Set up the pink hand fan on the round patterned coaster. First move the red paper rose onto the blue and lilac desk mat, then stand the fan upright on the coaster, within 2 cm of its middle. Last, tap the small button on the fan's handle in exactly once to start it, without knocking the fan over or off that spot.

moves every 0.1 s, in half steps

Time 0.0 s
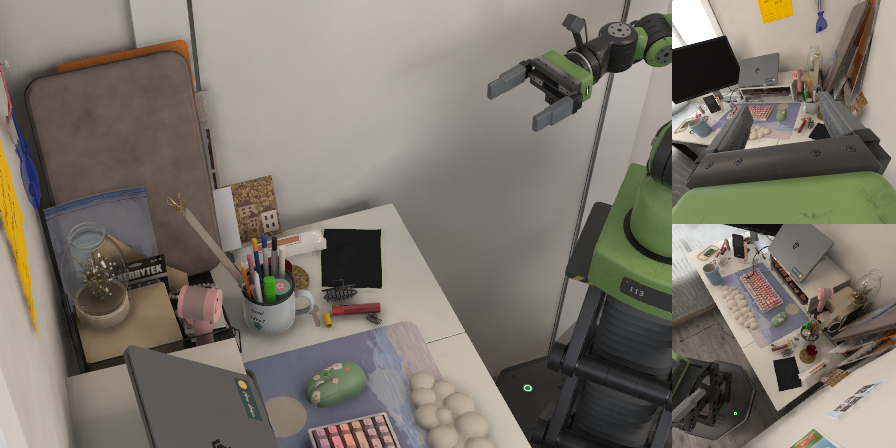C546 R571788594420507441441503581094e679764632

R499498499500500500465
R496500499504502496500
R493502499511502491500
R490502499519504485500
R487502499523506480500
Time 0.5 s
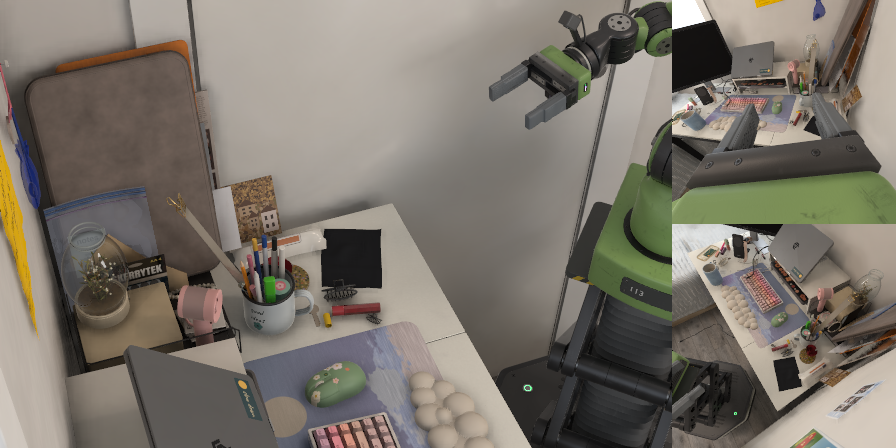C546 R569788595419519444443500582068e677757629

R487504496526506477500
R486504498529506477500
R483504501529508477500
R482508499529510477500
R480510498530510479500
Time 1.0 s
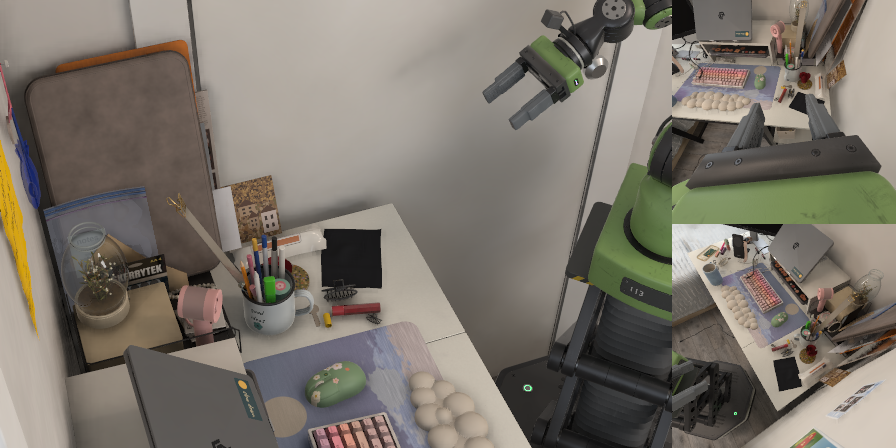C546 R565790594423549459448489585059e669734616

R479510497529510480500
R476510500529510480500
R473512500529512480500
R472516499529512480500
R470518497530512482500
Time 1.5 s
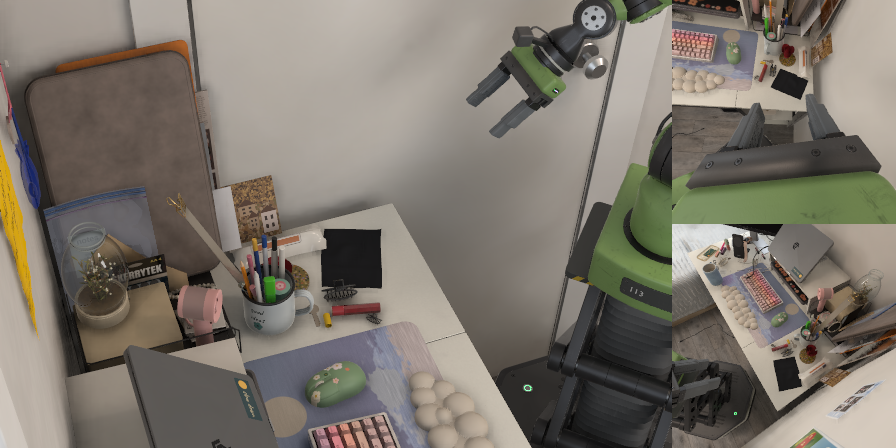C546 R560794594430569480453477585059e654718597

R464520497530512482500
R460524496530514482500
R456528495526510483500
R455530497519506488500e373496366
R453530498515504492500
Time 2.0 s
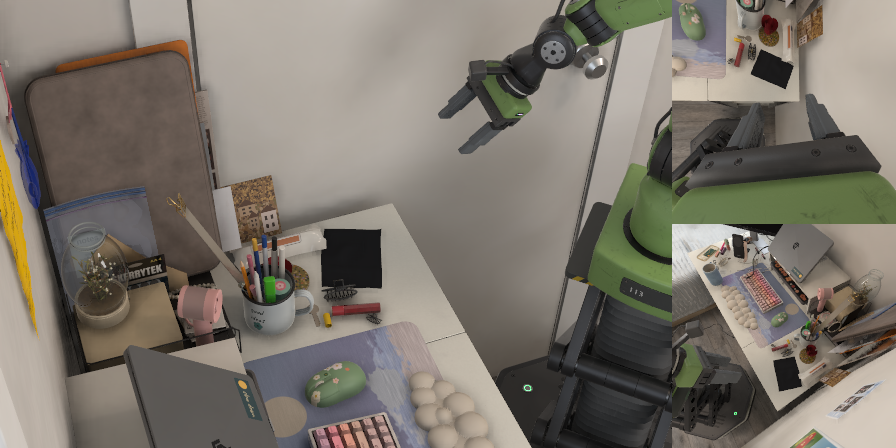C546 R548802593442581506456462582059e627711569

R452538500512502492500
R438550497505498494500
R423562498498492496500
R415568496491486498500
R415566496486482501500
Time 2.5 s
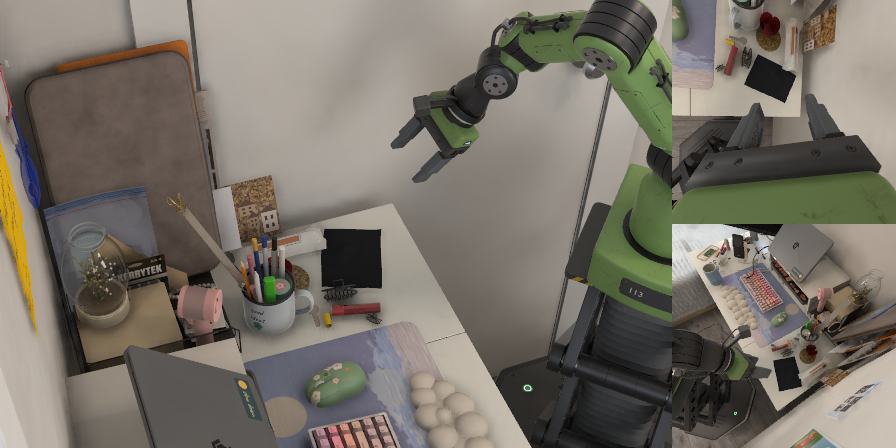C546 R530815592445584505451463579059e594724556

R418566496482480505500
R418564496479478508500
R416562491478478510500
R416562489476478511500
R417562484477478514500
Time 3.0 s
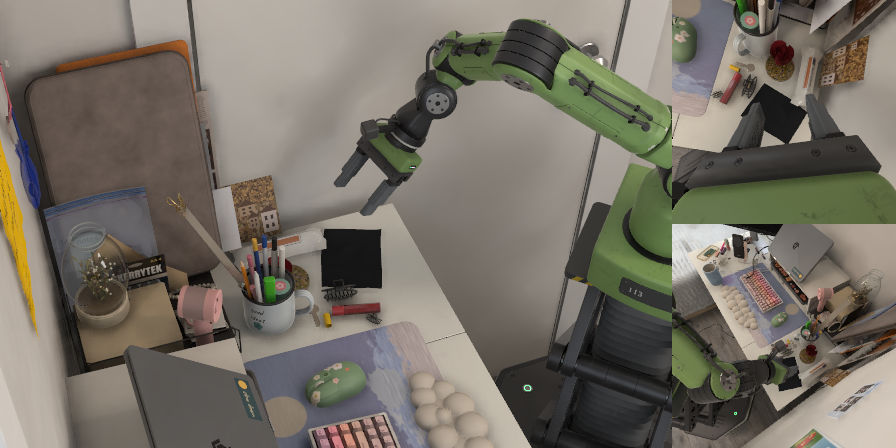C546 R506836589443578475436476573059e571746573

R418560480478478515500
R425556475481480515500
R434550475484484515500
R446540476485488513500
R461528478488490511500
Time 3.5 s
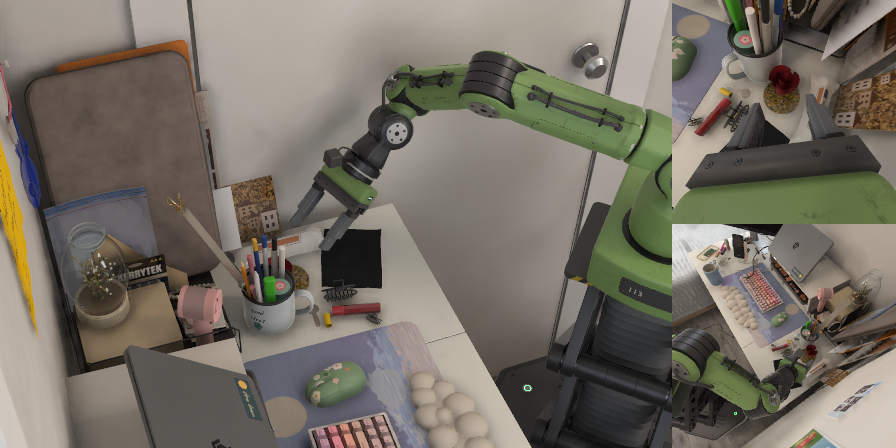C546 R488851583441566454428481567059e562772589

R480512487
hold
hold
hold
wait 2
R501494501
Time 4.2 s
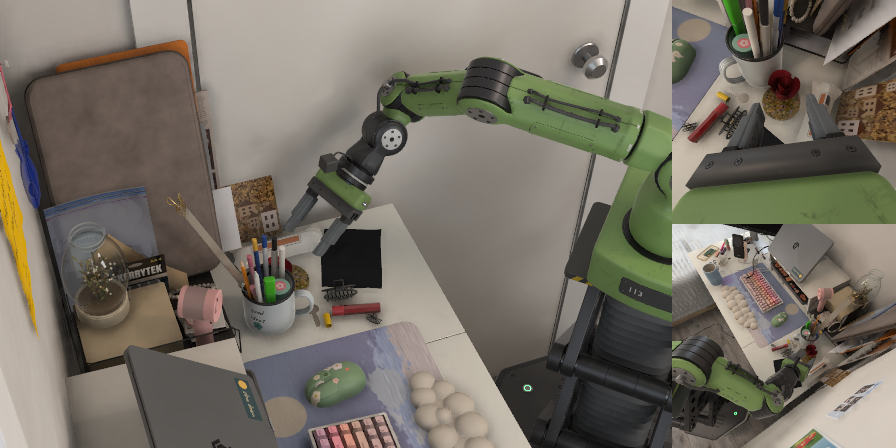C546 R486852582440564453427481566059e561777591

R501492501
hold
hold
R500500497
R487512488
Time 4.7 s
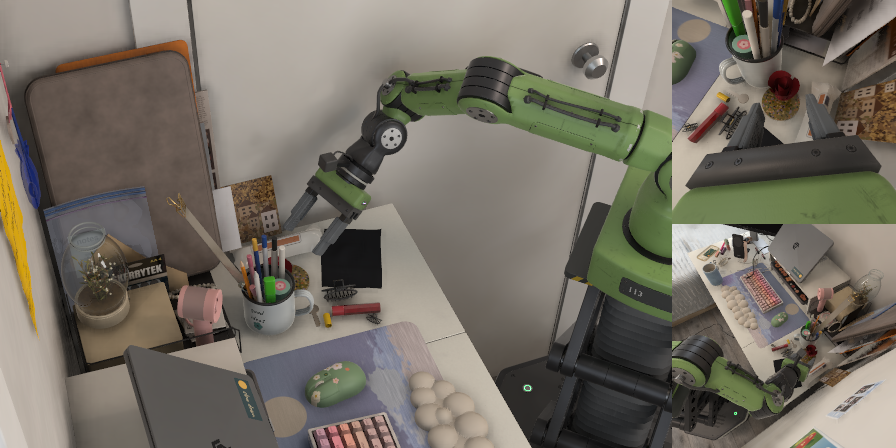C546 R486852582440564453427480566059e561776591

R473528479
R462540471
R459542468
R466534472500502503500
R475524480
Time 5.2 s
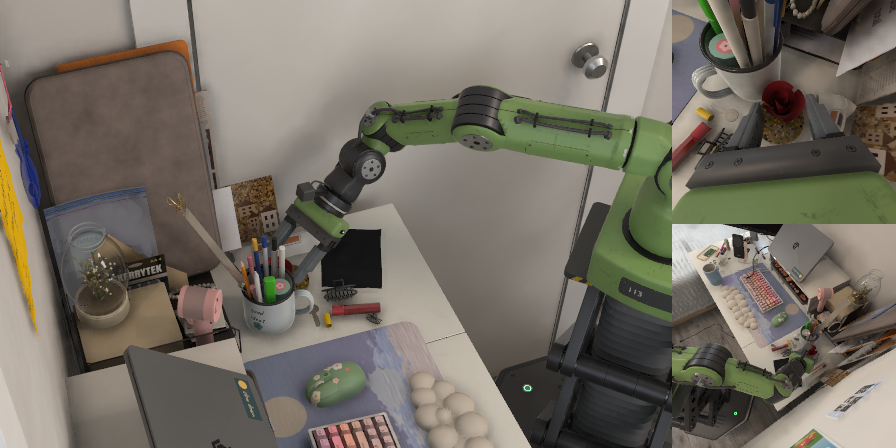C546 R477862575440564453427480566059e560790590

R487510491
hold
R501498501
hold
R501498499500500500497
R503496500500500500496
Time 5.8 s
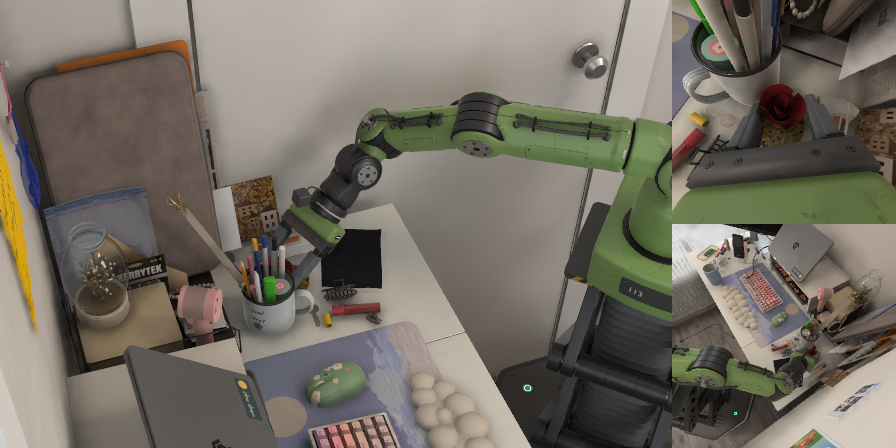C546 R475863573439564453428480566059e560793590

hold
hold
R501498501500500500497
hold
R503498500500500500497
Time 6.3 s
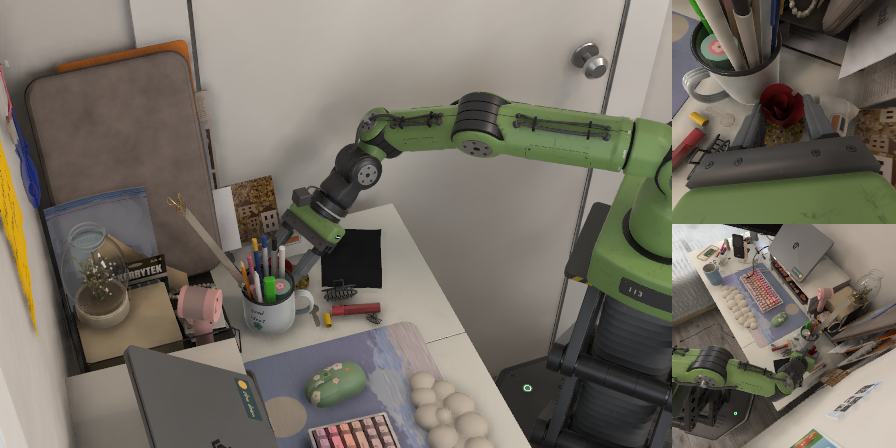C546 R475863573439564453428480566049e560793590

hold
R501496499500500500497
hold
R501498501500500500497
hold
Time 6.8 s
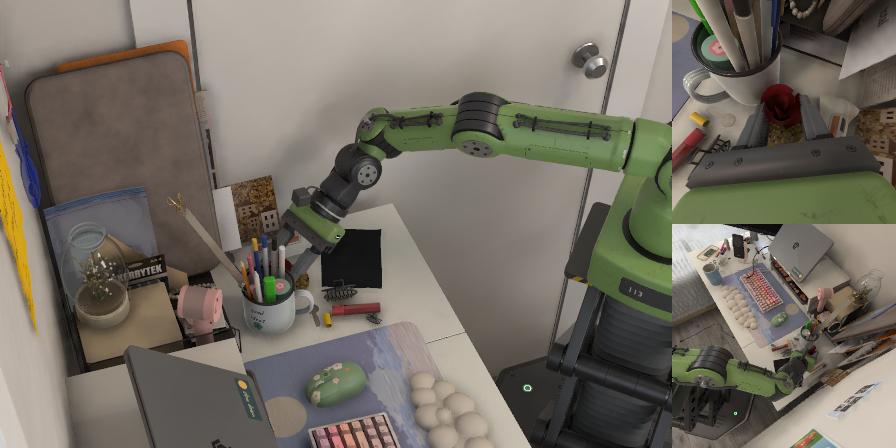C546 R475863573439564453428480566044e560793590

R503494500500500500497
R507480504
R515462508e498458485
R526444510501500501497
R534434507500502500500
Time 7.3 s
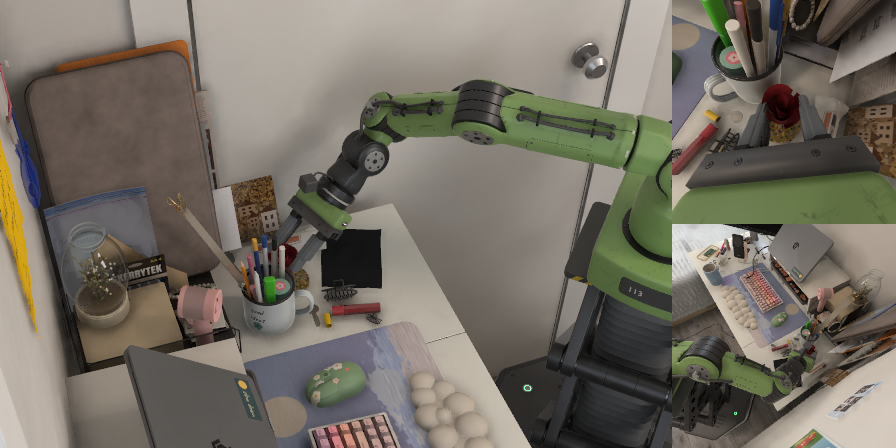C546 R479855575439564454428480566041e559785588

R548442495
R560458479500502500497
R568472464500504500496
R573480453500504500509
R575488441
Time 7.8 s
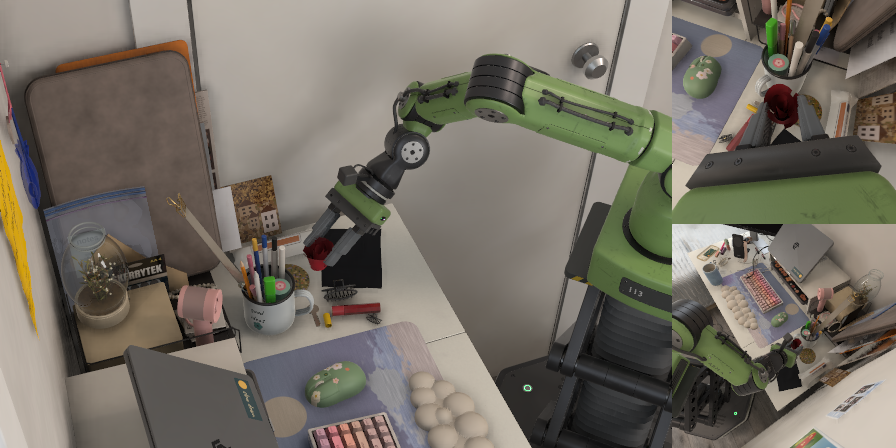C546 R495846568437564456431479569037e562764577

R569496439501502499500e511462443
R543500461
R516500485
hold
R503498500500500500500
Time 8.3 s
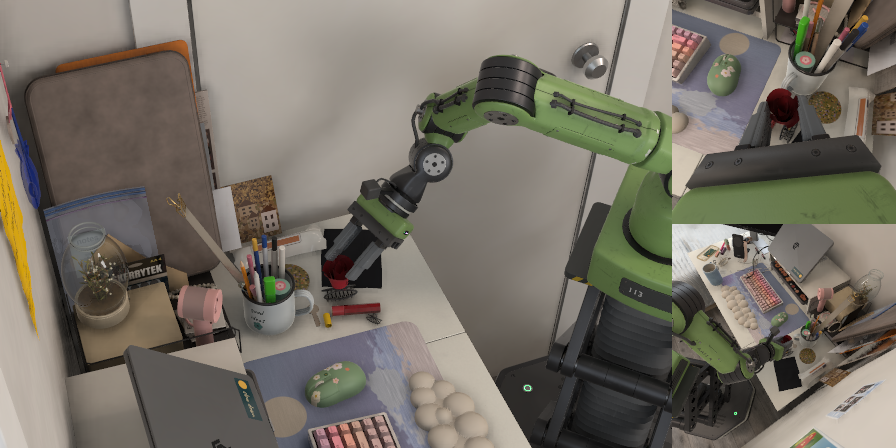C546 R502846561437564457431479570039e563759569

R511498491500500503500
R520500478
R528502463502500504500
R536504454502500507500
R541506448502500507500
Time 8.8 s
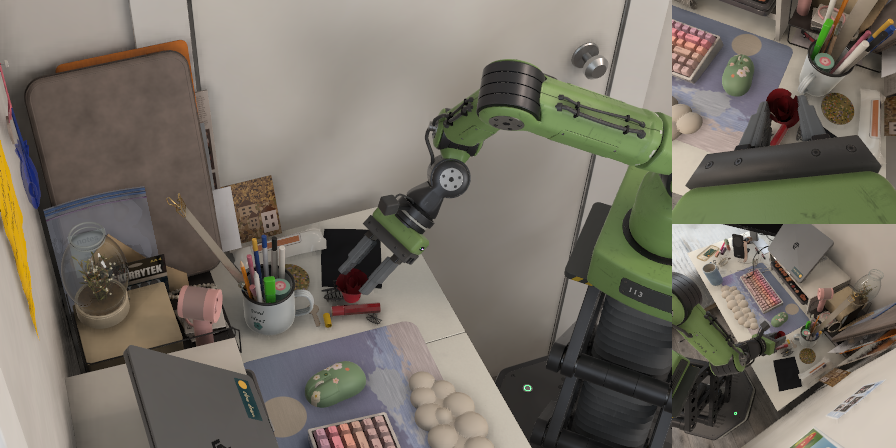C546 R509847553434562458433476570038e564757565

R543506444502500507500
R544510443502500507500
R543518447502500507500
R533530460500500506500
R523542472e482550484
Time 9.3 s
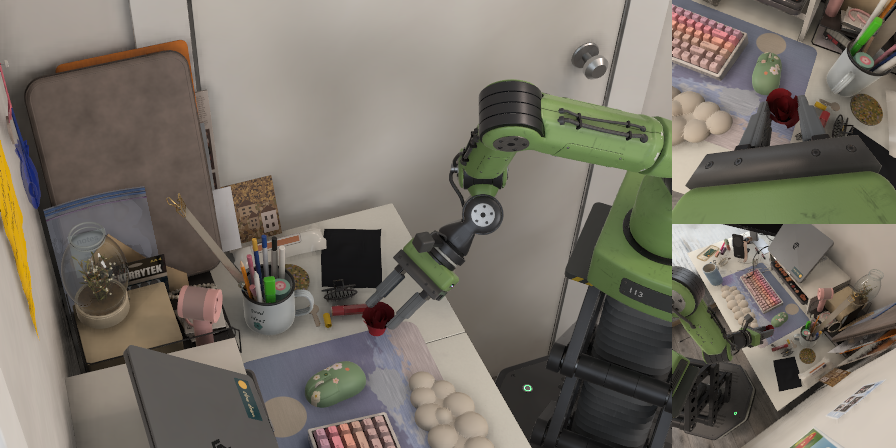C546 R518852540431559459434471569038e563761557

R512542487500500503500
R505534494
R503524500
R501516501
R501508501
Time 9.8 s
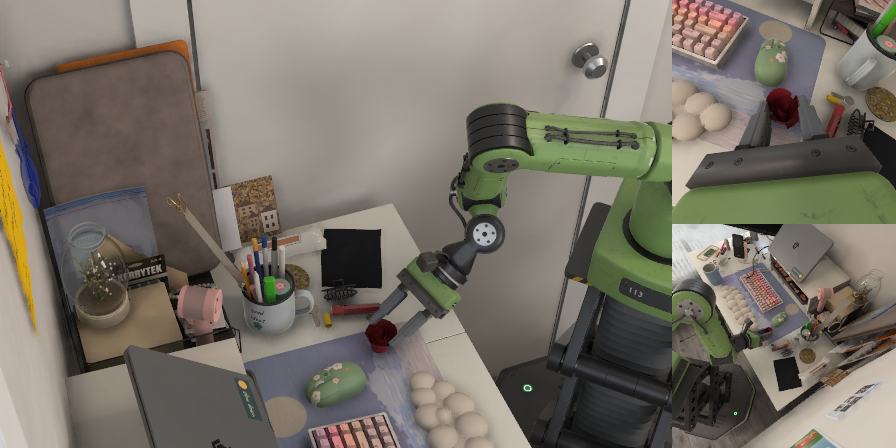C546 R520861538430558459435470569039e560770556

hold
hold
hold
R497498503494500489500
R494498503489500479500
